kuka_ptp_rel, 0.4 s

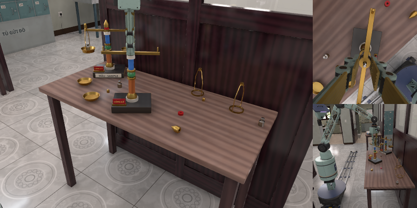R joints 9 27 96 1 57 53, 778 -117 1043, 0 1 -100, -89 -45 -1, 27. Torso joints 11. Base. Camera -106 -638 1365, 79 35 -50, 42 -91 2

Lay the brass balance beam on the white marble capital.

PTP_REL {A1 -0.01, A2 0.02, A3 0.22, A4 -0.03, A5 -0.25, A6 0.02}
GRIP(44.3)
